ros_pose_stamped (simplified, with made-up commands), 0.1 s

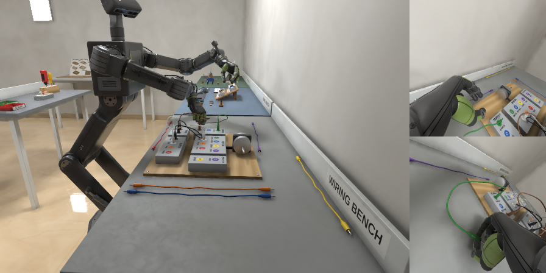R 410 71 9, 1 1 -100, 57 -82 0, 0, tips 17 35 106, 19 55 108, 7 43 67, -10 40 59, -21 39 54. L 555 35 256, -18 -68 -71, -95 30 -5, 23, tips 15 -28 124, 24 -65 125, 6 -66 125, -10 -40 66, -22 -39 59. Base. Camera 521 -1252 407, -6 94 -33, 100 7 0
right_pose: {position: {x: 0.4097, y: 0.0714, z: 0.0091}, orientation: {x: -0.954, y: -0.299, z: -0.005, w: 0.004}}
right_gripper: {position: 0.0000}
right_thumb: {thumb_x: 0.0175, thumb_y: 0.0347, thumb_z: 0.1058}
right_index: {index_x: 0.0186, index_y: 0.0553, index_z: 0.1080}
right_middle: {middle_x: 0.0065, middle_y: 0.0434, middle_z: 0.0668}
right_ring: {ring_x: -0.0096, ring_y: 0.0400, ring_z: 0.0594}
right_little: {little_x: -0.0209, little_y: 0.0391, little_z: 0.0538}
left_pose: {position: {x: 0.5546, y: 0.0351, z: 0.2558}, orientation: {x: 0.537, y: -0.753, z: 0.243, w: 0.293}}
left_gripper: {position: 0.0227}
left_thumb: {thumb_x: 0.0151, thumb_y: -0.0279, thumb_z: 0.1241}
left_index: {index_x: 0.0236, index_y: -0.0655, index_z: 0.1253}
left_middle: {middle_x: 0.0061, middle_y: -0.0656, middle_z: 0.1253}
left_ring: {ring_x: -0.0099, ring_y: -0.0399, ring_z: 0.0661}
left_little: {little_x: -0.0217, little_y: -0.0392, little_z: 0.0590}
base: {forward: 0.0000, left: 0.0000, turn_left: 0.000}

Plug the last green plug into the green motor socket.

right_pose: {position: {x: 0.4018, y: 0.0688, z: 0.0360}, orientation: {x: -0.945, y: -0.324, z: -0.011, w: 0.033}}
right_thumb: {thumb_x: 0.0185, thumb_y: 0.0426, thumb_z: 0.1011}
right_index: {index_x: 0.0209, index_y: 0.0466, index_z: 0.1032}
right_middle: {middle_x: 0.0065, middle_y: 0.0434, middle_z: 0.0646}
right_ring: {ring_x: -0.0096, ring_y: 0.0410, ring_z: 0.0572}
right_little: {little_x: -0.0205, little_y: 0.0400, little_z: 0.0523}
left_pose: {position: {x: 0.5545, y: 0.0348, z: 0.2558}, orientation: {x: 0.537, y: -0.753, z: 0.243, w: 0.292}}
left_gripper: {position: 0.0228}
left_thumb: {thumb_x: 0.0152, thumb_y: -0.0278, thumb_z: 0.1242}
left_index: {index_x: 0.0241, index_y: -0.0656, index_z: 0.1256}
left_middle: {middle_x: 0.0062, middle_y: -0.0664, middle_z: 0.1248}
left_ring: {ring_x: -0.0099, ring_y: -0.0399, ring_z: 0.0665}
left_little: {little_x: -0.0215, little_y: -0.0392, little_z: 0.0591}
base: {forward: 0.0000, left: -0.0001, turn_left: 0.000}
